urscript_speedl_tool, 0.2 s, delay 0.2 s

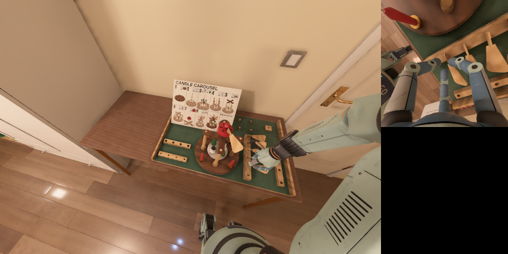R 330 647 236, -18 98 5, 95 16 27, 18, tips 0 -17 146, 15 9 147, -15 9 146. Base. Camera 744, 0 81 59, 100 0 0

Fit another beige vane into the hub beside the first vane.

speedl(in_tool([0.000, 0.000, 0.000, 0.00, 0.00, 0.00]), a=5)
rq_move(222)
set_thumb([0.000, 0.000, 0.000])
set_index([0.000, 0.000, 0.000])
set_middle([0.000, 0.000, 0.000])
set_base([0.000, 0.000, 0.00])
